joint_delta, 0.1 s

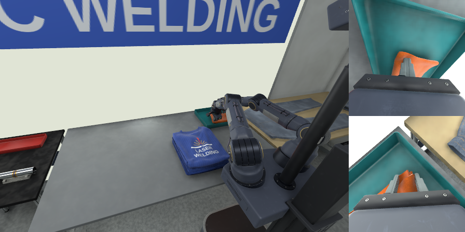R joints -8 90 -42 30 -1 39 -130, 777 -246 824, 44 -30 -85, -61 -80 -3, 42. L joints -25 87 -21 42 12 35 -73, 698 -75 831, 36 -23 -91, 93 9 35, 0. Torso joints 580. Base. Camera -304 653 1614, 80 -28 -54, -31 -95 3

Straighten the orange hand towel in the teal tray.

R503502500499499499497499 L501503500498500501501500 B500500500
